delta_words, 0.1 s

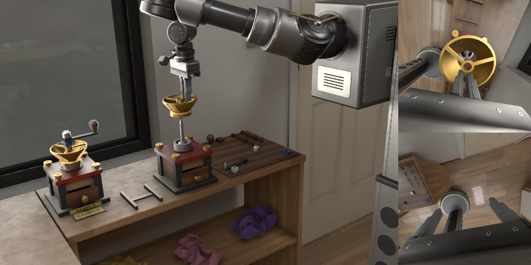R 531 306 1769, 0 100 0, 85 0 52, 110. L -60 385 1379, 0 100 0, -52 0 85, 8. Base. Camera 674, -2 35 94, 100 5 0

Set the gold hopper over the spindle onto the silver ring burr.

R right 0 L left 2 down 7 tipaway 0 close 8 B500500500
